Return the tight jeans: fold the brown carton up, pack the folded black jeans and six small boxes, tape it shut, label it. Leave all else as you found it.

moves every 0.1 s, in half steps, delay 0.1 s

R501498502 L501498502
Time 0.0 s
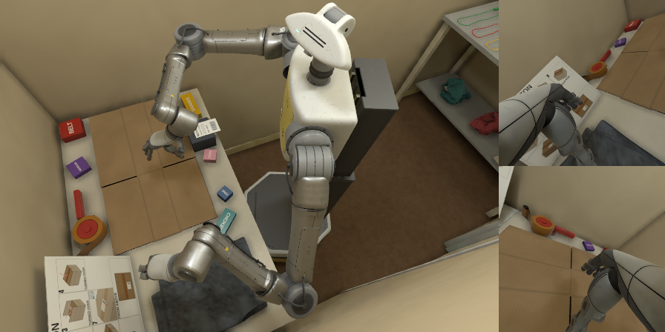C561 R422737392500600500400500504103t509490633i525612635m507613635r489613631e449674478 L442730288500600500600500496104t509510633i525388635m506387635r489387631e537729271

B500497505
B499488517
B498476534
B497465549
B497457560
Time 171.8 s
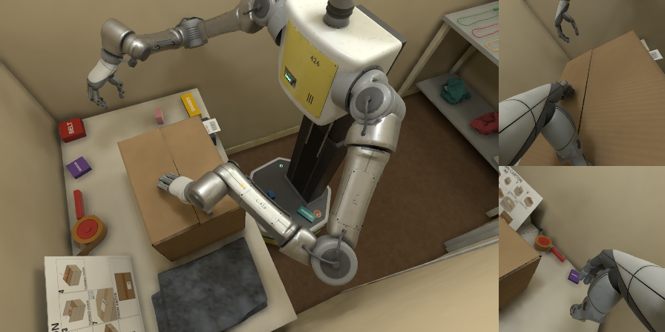C561 R380697427500600500419500441048t513518634i525583635m507583635r489583631e447686506 L454715341500600500584500446104t506540614i524358611m506357612r489357608e552677286

R516500577502512499500 L483504552500510500500 B508500526
R518500576502512499500 L482504551500512500500 B508500526
R518498576502510499500 L482504551500512500500 B508500526
R516498574502510499500 L482504551500512500500t500499500 B507500526
R515498575500510500500 L482504551499512498500 B507500525
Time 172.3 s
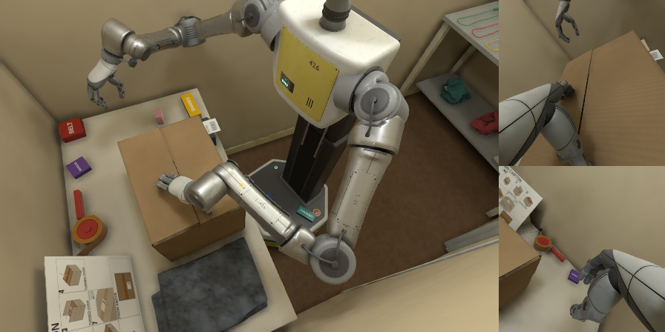C561 R380697427500600500419500441048t513518634i525583635m507583635r489583631e445686508 L454715341499600500584501446104t506540614i524358611m507357612r489357608e552679287

R516498574500510500500 L482504551499510498500 B508500525
R516498574502510499500 L482506551500510500500 B508500525
R515500573502510499500 L484506549502512499500 B508500525
R515498573502510499500e537490552 L484504549502512499500 B507500525
R515498573502510499500 L482504548500510500500 B507499525
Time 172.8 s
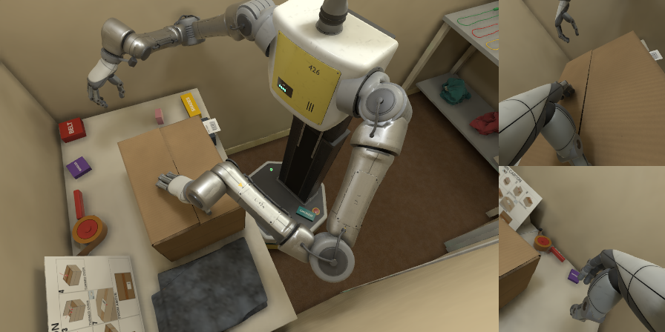C561 R380697428500600499419500441048t513518634i525583635m507583635r489583631e444686509 L454715341500600500584500445104t506540614i524358611m507357612r489357608e551680288

R517498571500510500500 L485504548500510500500 B507499525
R517498571501510502500 L485504548499510498500 B508500524
R514500568503510500500 L484504547500510500500 B507500523
R516498567502510499500 L484504544500510500500m500501500 B507500523
R517498569502510499500 L485504545500510500500 B507500523
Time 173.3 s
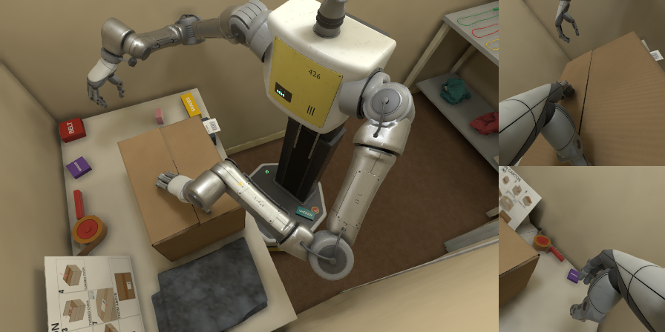C561 R380697428500600500419500442048t513518634i525583635m507583635r489583631e445685509 L453715342500600500584501446104t506540614i524358611m507357612r489357608e552681289

R516498567502510499500 L485504545500510500500m500501500 B507500523
R515500563500508500500 L484504544500510500500t500499501m500500501 B507500522
R515498563500508500500 L486504543499510498500 B507500521
R514498561502508499500 L486504540499510498500 B506500521
R514498561503508500500 L486504540500510500500 B506500521
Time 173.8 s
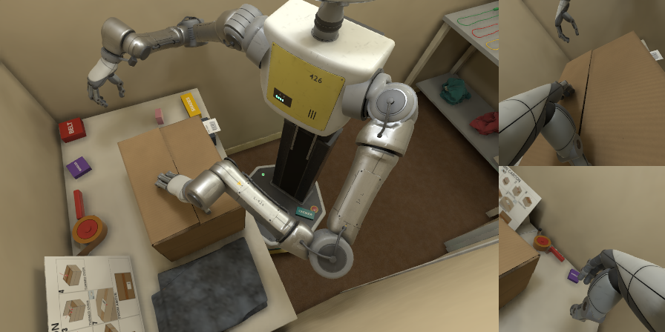C561 R380697428500600499419500442048t513518634i525583635m507583635r489583631e448686507 L453715342500600500584500445104t506540614i524358611m507357612r489357608e551681290

R514498561501508502500 L486504540500508500500 B506500520
R513498557500508500500 L486504537500508500500 B506500519
R513500554502508499500 L486504537500508500500 B506500519
R513500554502508499500 L488504536500508500500m499501502 B506500518
R512498552500508500500 L489504534500508500500 B505500518
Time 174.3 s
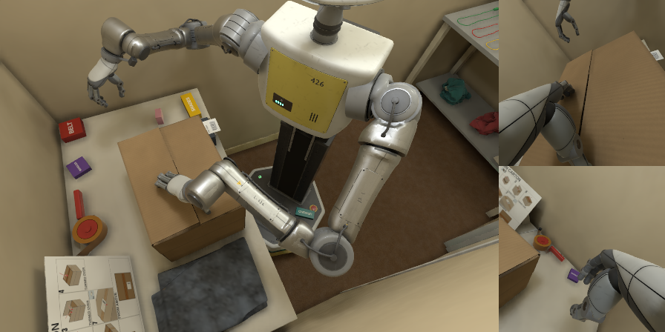C561 R380697428500600500419500442048t513518634i525583635m507583635r489583631e450687504 L453715342500600500584500446104t506540614i524358611m507357612r489357608e552681291

R510498551500508500500 L488504533500508500500 B505500517
R511498548503506500500 L488504533499508498500 B505500516
R511498545502506499500 L488504530499508498500 B505500515
R511498542500506500500 L491506528500506500500 B504500515
R510498541500506500500 L491506528500506500500 B504500514
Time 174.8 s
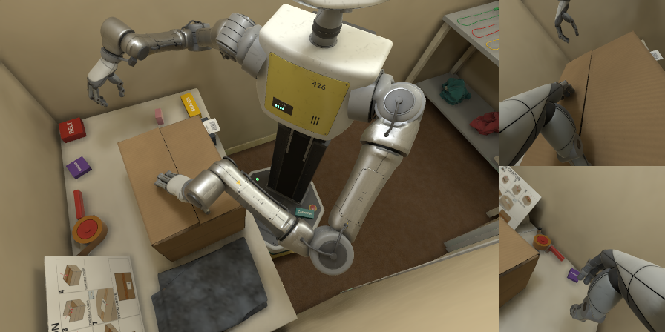C561 R380697429500600500419500442048t513518634i525583635m507583635r489583631e453687502 L453715342499600500583500445104t506540614i524358611m506357613r489357608e552681292

R509498539500506500500 L492504525500506497500 B504500513
R509498536500506500500 L492504525500506497500m500502501 B504500513
R509500536 L493504523 B503500512
R508498532502504499500 L494504521500504500500 B503500511
R508498532 L495504519500506500500 B503500510
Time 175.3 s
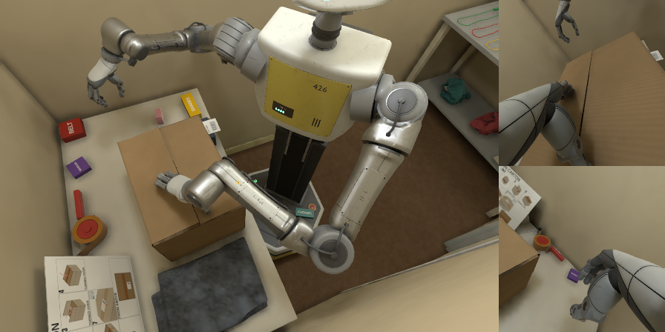C561 R380697429500600500419500442048t513518634i525583635m507583635r489583631e455687499 L453715342500600500584500445104t506540614i524358611m507357612r489357608e552681293

R507498528501504502500 L494504518m500502501 B503500509
R507498525501504502500 L495504517499504498500 B503500508
R508498522500504500500 L496504514 B502500508
R506498521 L496504514 B502500507
R505498519500502500500 L499504511500502500500 B502500506
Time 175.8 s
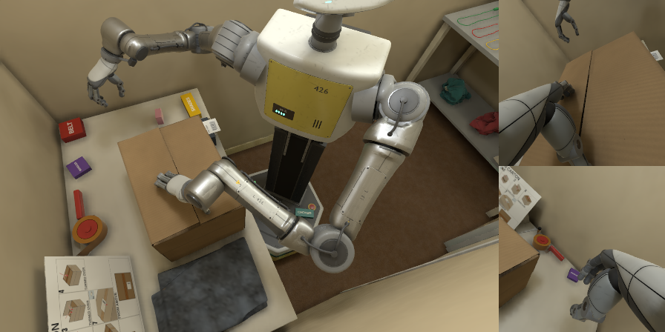C561 R380697429500600500418500442048t513518634i525583635m507583635r489583631e457686498 L453715342500600500584500445104t506540614i524358611m507357612r489357608e552680293

R504498515500502500500 L499506508500504500500 B502500505
R504498512500502500500 L498506507 B501500504
R505498509 L499504506 B501500503
R503498507
R504498505 L500504503499502498500 B500500501
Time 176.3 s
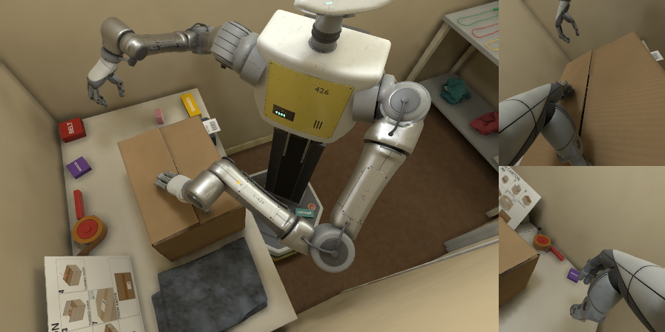C561 R380697429500600500419500442048t513518634i525583635m507583635r489583631e458686497 L453715342500600500584501445104t506539614i524358611m507357612r489357608e553681294

R503498503
hold
Lm500502502
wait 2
R484512464500504500500 L503498500500500500500
R464526427500506500500
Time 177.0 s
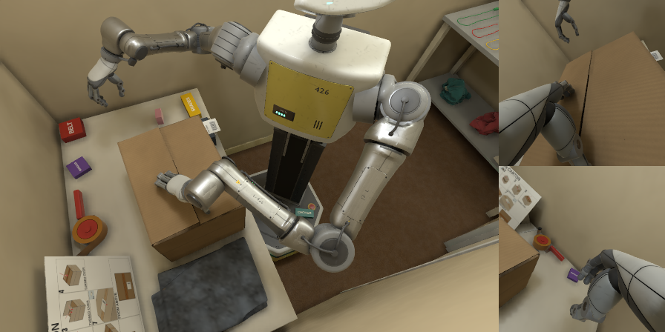C561 R380697428500600500418500442048t513518634i525583635m507583635r489583631e458686497 L453715342500600500583501445104t506540614i524358611m506357612r489357608e552680294

R454532409500508500500
R456532407500508500500
R457532409500508503500
R457530409500508503500
R457530409500508503500
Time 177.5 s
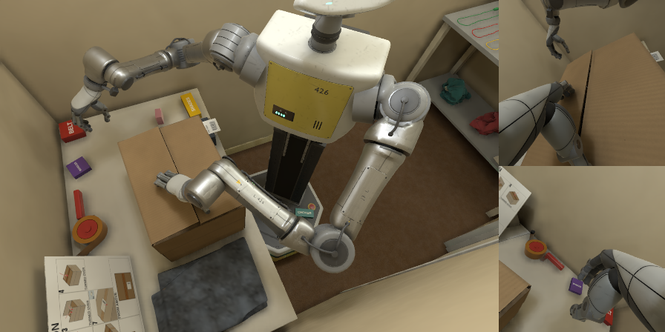C561 R367706404501600500414501448048t513518634i525583635m507583635r489583631e441691482 L453714342499600500584501445104t506540614i524358611m506357612r489357608e553680293

R455530410498508501500 Lm501502502
R455530410498508501500
R457532409500508503500
R457530409500508503500
R457530409498508501500
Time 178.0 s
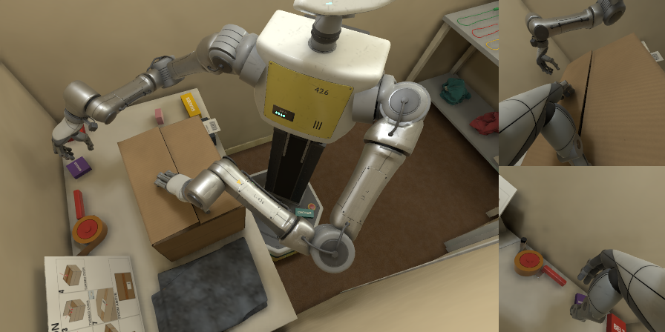C561 R355715380501600501411501455048t513518634i525583635m507583635r489583631e426695462 L453714342499600500584501445104t506540614i524358611m506357612r489357608e553680293

R457530409498508501500
R457532409500508503500
R457532409498508504500
R459528415498506504500
R476516448 Lm501502501
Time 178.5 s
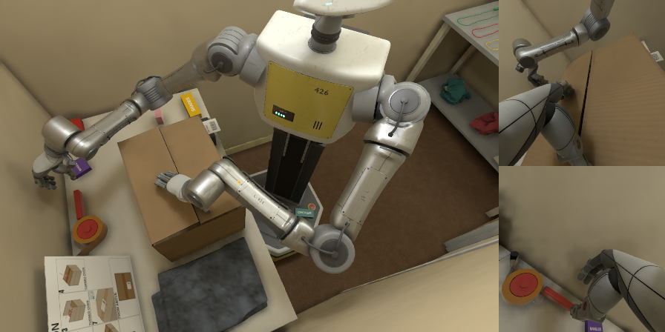C561 R342724356501600501408501461048t513518634i525583635m507583635r489583631e417697437 L453714342499600501584501445104t506540614i524358611m506357612r489357608e553680293

R493504482498502501500
hold
hold
hold
Lt500498501
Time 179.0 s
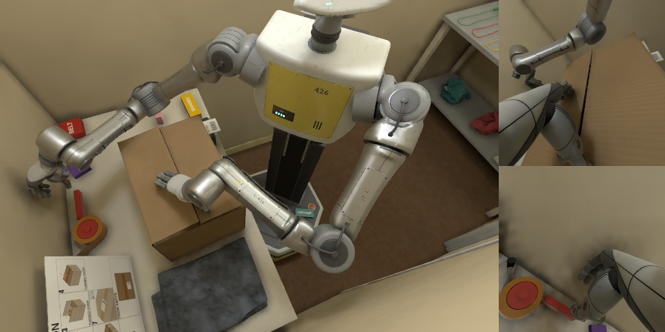C561 R340725351500600500407500462048t513518634i525583635m507583635r489583631e415698430 L453714342499600500584501445104t506540614i524358611m506357612r489357608e553680294

R503498497
R503498497
hold
hold
R503496500e489484509
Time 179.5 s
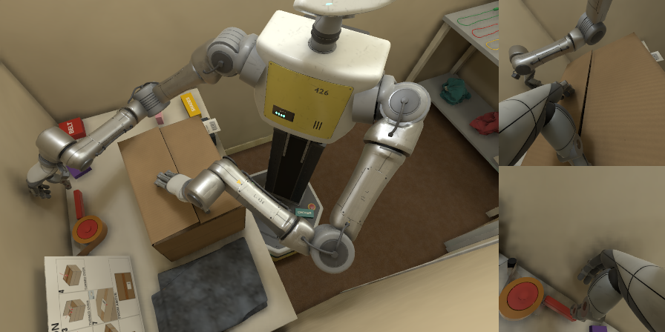C561 R340725351500600500407500462048t513518634i525583635m507583635r489583631e415698429 L453714342499600500584501445104t506539614i524358611m507357612r489357608e553680293

Re470452532
Re455426547
Re451412545
Re455406537
R501496502e459402526
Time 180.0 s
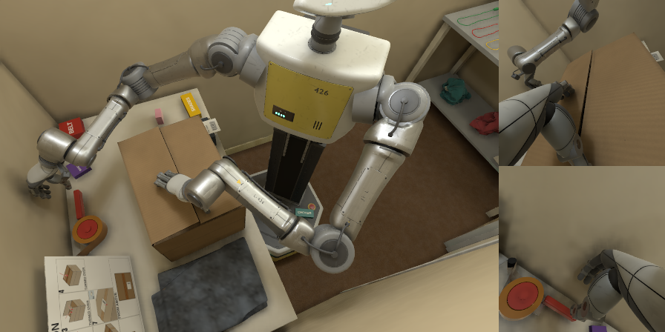C561 R340725351500600501407500462048t513518634i525583635m507583635r489583631e407684438 L453714342499600500584501445104t506539614i524358611m506357612r489357608e553681293

Re463402515
R503496500e468406505 Lm501501502
Re473408499 Lt500499501
Re477414490
Re483424488
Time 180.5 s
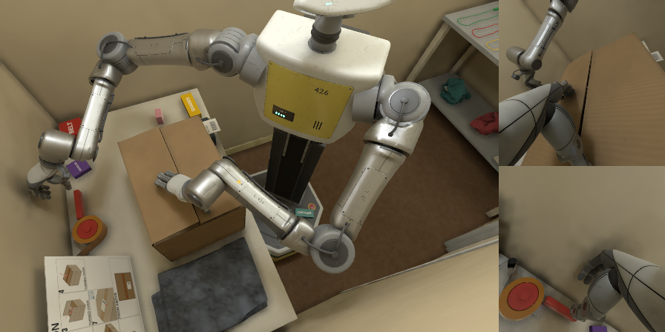C561 R340726350500600501407500462048t513518634i525583635m507583635r489583631e398659442 L453714342499600500584501445104t506539614i524358611m507357613r489357608e553680293

Re486430483
Re489440480
Re490446475
Re493452475 Lm500501500e495500504
Re494456477
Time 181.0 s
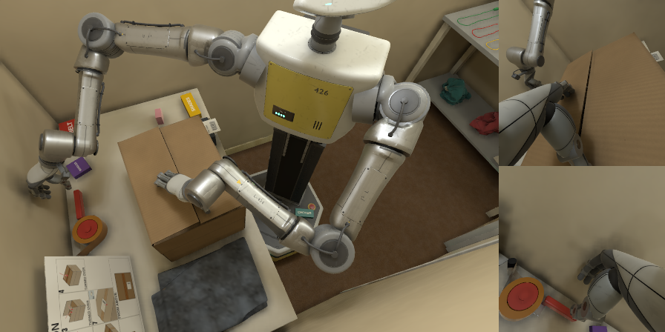C561 R340725351500600500407500463048t513518634i525583635m507583635r489583631e394640438 L453714342499600500584501445104t506539614i524358611m507357613r489357608e553681293

R503498503e497464477
Re497466477
Re497466474
Re498468476
Re498474476
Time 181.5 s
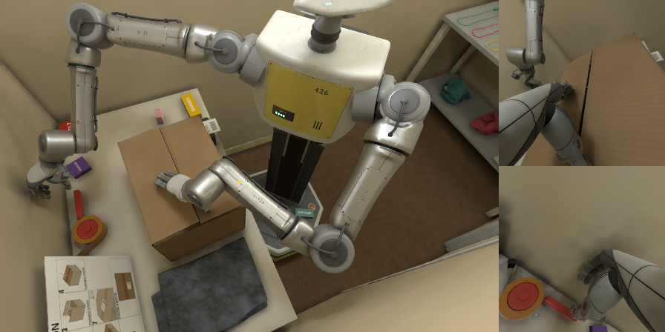C561 R340725351500600500407500462048t513518634i525583635m507583635r489583631e393629432 L453714342499600500584501445104t506540614i524358611m506357612r489357608e553681294

Re499472473
Re499476473
hold
hold
R503498503
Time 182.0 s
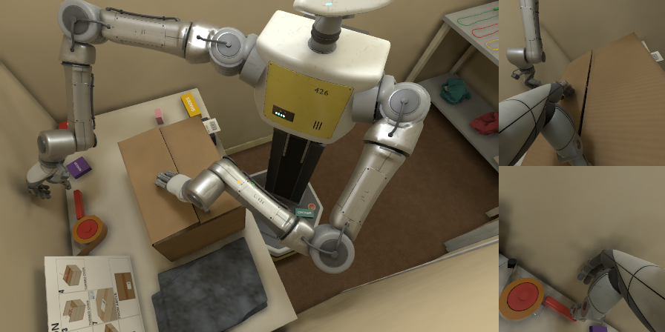C561 R340725351500600500407500462048t513518634i525583635m507583635r489583631e393622427 L453714342499600500584501445104t506539614i524358611m506357612r489357608e553681294

hold
Lt500498502m501501502
R500514500
R496548501
R493576501501498502500
R492586499e493560459
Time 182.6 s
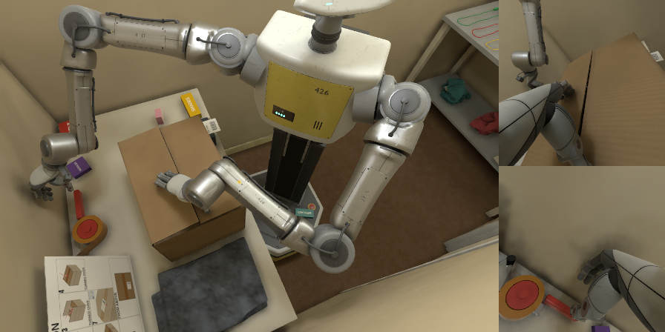C561 R339732351501600500407501462048t513518634i525583635m507583635r489583631e393625425 L453714342499600500584501445104t506539615i524358611m507357613r489357608e553681294

R492586499498498501500e496564460
R493586498 Lm500501501
R493586498
R493584498 Lt500499501
R493570498m500505501
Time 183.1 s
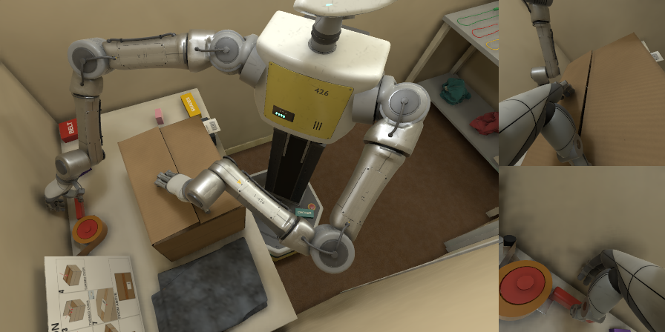C561 R337756350500600500408500461046t513518634i525583635m507580635r489583631e392642417 L453714342499600500584501445104t506539615i524358611m506357613r489357608e553681294

R493538498m500509501
R494510499m500513501
Rm500514500 Lm501502500
hold
Rm499512499e499492480
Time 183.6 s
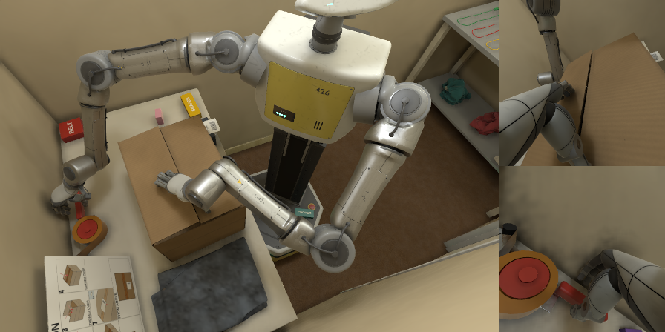C561 R337763350498600500408498461047t513518634i525583635m507581636r489583631e393652415 L453714342499600500584501445104t506539615i524358611m506357612r489357608e553681294

Re498480466
Rm499511498e498474460
Re499474457 L500506500i501500501m501502502
Rm500512499e499474452
Rm501514501e501476453
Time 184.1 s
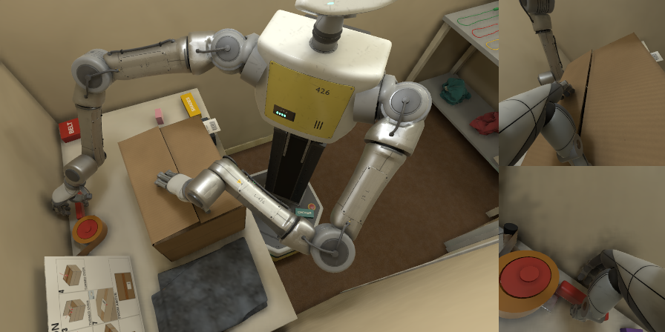C561 R337764350498600499408498461047t513518634i525583635m506581634r489583631e393648410 L453714342499600500584501445104t506539614i525358612m506357612r489357608e552681294

Rm502515502e502480455
Rm502516502e503484459
hold
Rm501511500
Rm499508498
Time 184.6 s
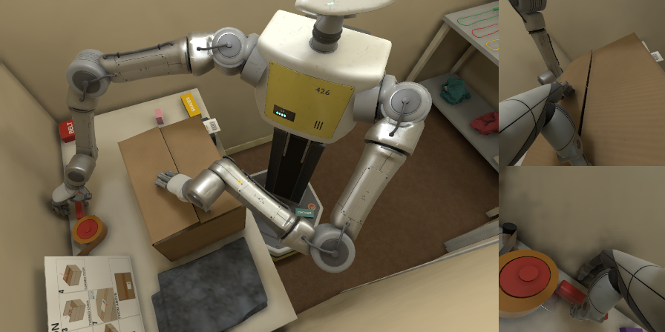C561 R337764350498600499408498461050t513518634i525583635m508586637r489583631e393644403 L453714342499600500584501445104t506539614i525358612m507357612r489357608e552681294

Rm498504497
Rm498504497
R489502496m498504497
R487518497
R487532497502502493500m499511501e505544491
R485540497m501515503e508550494
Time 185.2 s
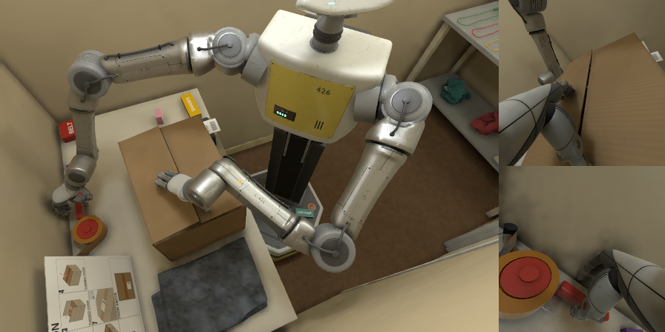C561 R337765350497600499408497461046t513518634i525583635m505579632r489583631e393646402 L453714342499600500584501445104t506539614i525358612m507357612r489357608e552681294

R483540495m503516503e510550490 Lm500502502
R483540495m505518502e511550486
R483534495504500492500m505517502e512538483
Rm504515501 Li500500499
Rm501512499
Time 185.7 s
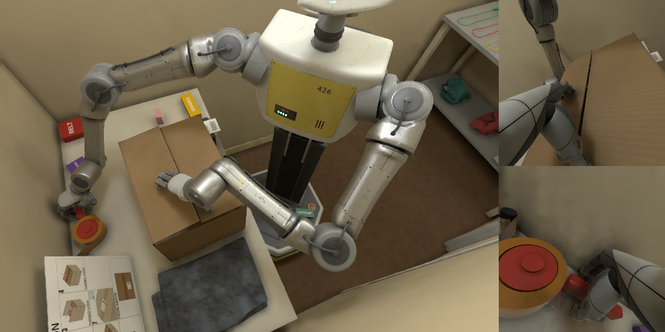C561 R337774349497600499407497463048t513518634i525583635m508582637r489583631e395657404 L453714342499600500584501445104t506539614i525358612m506357613r489357608e552681294

Rm498509497 Lm501502501
R486504499504498489500m496509497
Rm495508497 Li500500501
Rm495509497
Rt503516500i501491501m499504501r500489500
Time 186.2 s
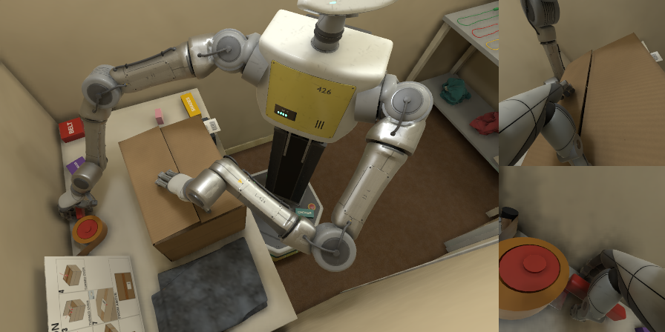C561 R337774349497600499407497462045t513518634i525583635m506576634r489583631e395658404 L453714342499600500584501445104t506539614i525357611m507357612r489357608e552681294

Rt503521500i503491501m502494502r499492502
Ri502491501m503491502r500491502
R490504503t502513499i500491501m503491501r500490501
Rt503517497i499492500m502491501r500488499
Rt505525494i499491500m501491500r500487498
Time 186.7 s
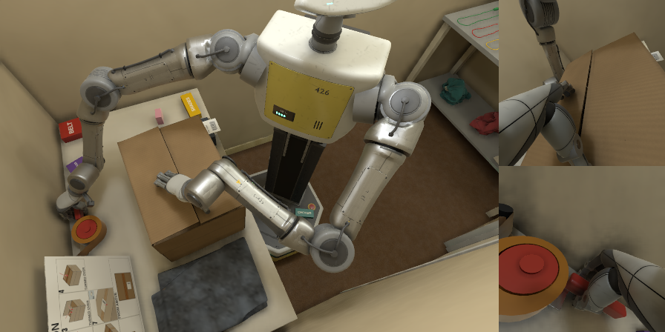C561 R335775349499600500407499462020t515532636i527572637m507566635r488572634e395658403 L452714342499600500584501445104t506540614i525357612m507358612r489357608e552681294

Rt506530491i498490498m499491500r500488497 Li499500500
Rt506531490i498489498m497490500r501486496
Ri498487497m497490498
Rt505528490 Li500501500
hold
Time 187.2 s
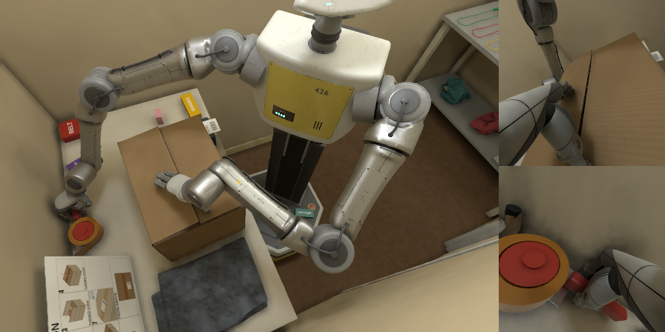C561 R334775348501600501408501462013t516535636i526567638m507564639r488566634e395657402 L453714342499600500584501445104t506539614i524357612m507357612r489357608e552681294

hold
Rt508536476i494468469m498469454r501464452
Rt510542464i494470443m499480425r501475423 Lt500498502
Rt510541468i499493430m501492431r502485426
Rt506527478i499491444m501507472r500512468 Li500499500
